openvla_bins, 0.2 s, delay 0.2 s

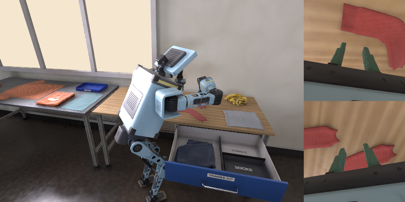R 489 -3 1621, 25 83 50, 24 45 -86, 43. L 314 -127 1913, 12 88 47, 89 11 -44, 41. Base. Camera 1031, -3 -90 -44

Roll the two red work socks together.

131 135 156 129 134 125 103 126 138 148 130 127 130 95 128 128 128
